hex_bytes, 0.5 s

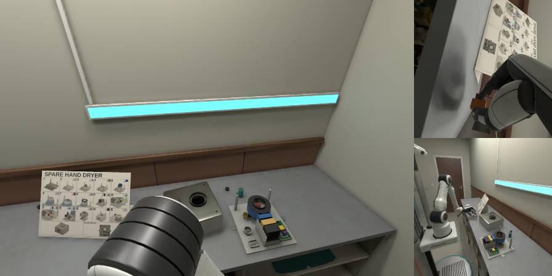R -259 724 412, 34 51 79, -89 -9 44, 6, tips 22 48 176, 23 85 178, 10 64 89, -14 61 80, -31 59 72. Base. Camera 776, 0 47 89, 100 0 0

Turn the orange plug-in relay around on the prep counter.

86D7F484080E8057D6FFF7F57958207E785E81C800800800800800800804808807800800800
